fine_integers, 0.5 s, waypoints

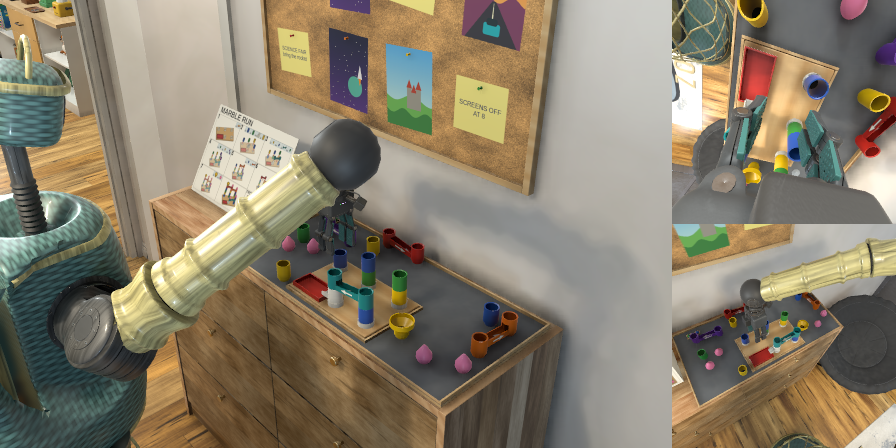R 721 -93 143, 0 0 -100, 100 -2 0, 55. Base. Camera -244 -1204 1026, 57 66 -49, 74 -67 -3
72062,-9333,14316,22421,21944,5,5475,0,0,0

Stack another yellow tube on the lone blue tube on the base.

63972,2862,8045,22451,21980,22,5475,-4,2,1
